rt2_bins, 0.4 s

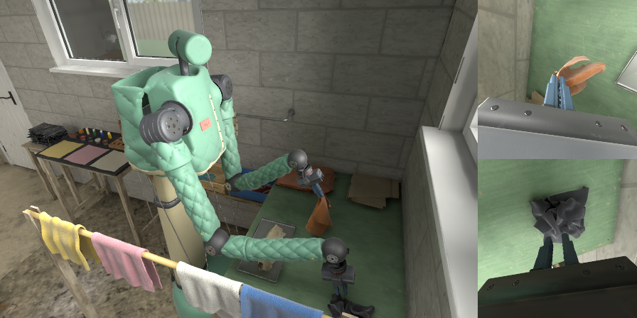R 819 -303 937, 24 -4 -97, 97 0 24, 18. L 666 46 1100, 56 0 -83, -83 -1 -56, 2. Base. Camera 780 -1052 1974, -36 77 -53, 92 39 -6

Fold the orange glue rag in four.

0 128 128 128 128 128 128 214 147 128 99 128 143 126 247 128 128 128
